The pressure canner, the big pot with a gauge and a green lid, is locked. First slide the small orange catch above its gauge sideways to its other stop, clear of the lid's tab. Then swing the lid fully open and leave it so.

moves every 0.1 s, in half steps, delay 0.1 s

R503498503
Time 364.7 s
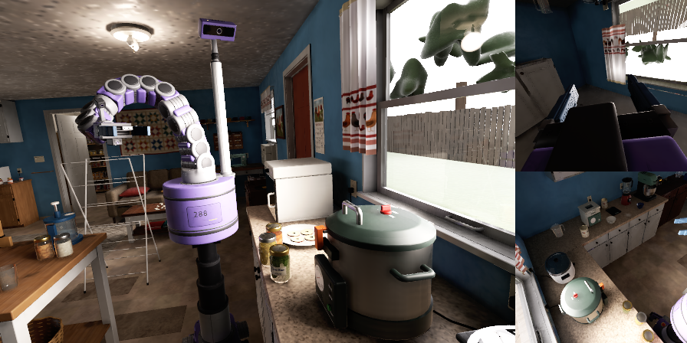C510 R410497444583508445555504584094e360455526

B503498500
B513494500
B525488500
B535481499
B544476499
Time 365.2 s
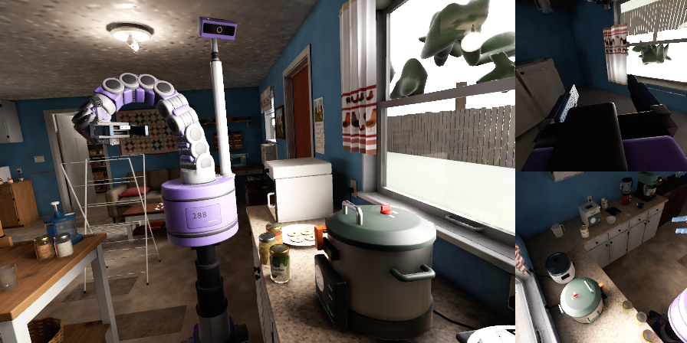C510 R410496437583508445555504583094e360455520

B551474499
B554473499
R500498498 B554473499
B551475500
B545478500
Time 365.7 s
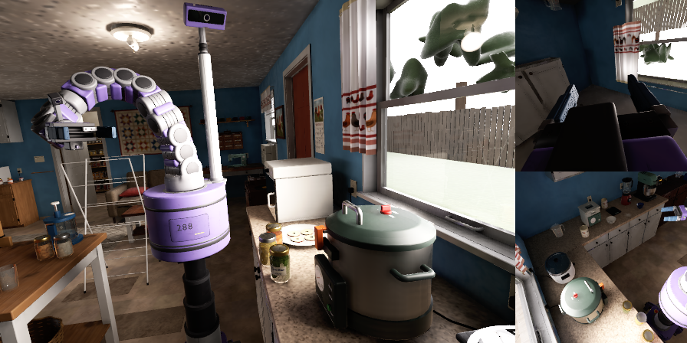C510 R402497405583508445555504583094e353455490

B535482499
B525487499
B513494500
hold
hold
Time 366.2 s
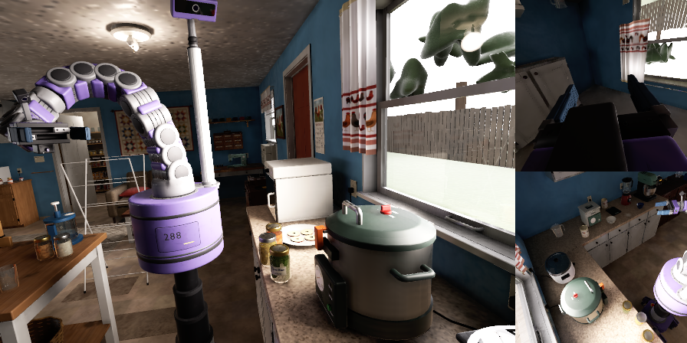C510 R399497389583508445555503583094e351455472

hold
hold
hold
hold
hold
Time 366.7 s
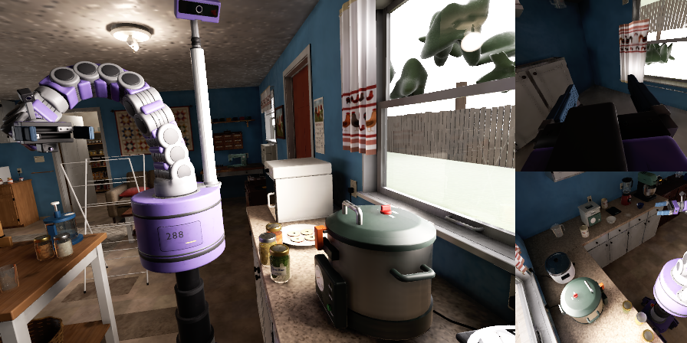C510 R400497390583508445555504583094e350455471

hold
hold
R505498503
R522502499495496503500
R544506493487494507500
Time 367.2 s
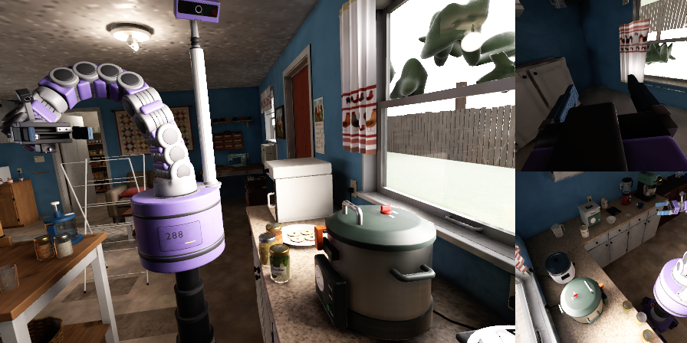C510 R400497389583508445555504583094e350455471

R570510484480490509500
R591514483474486513497
R601520485473486515500
R604522488473486515500
R606524494473486515500
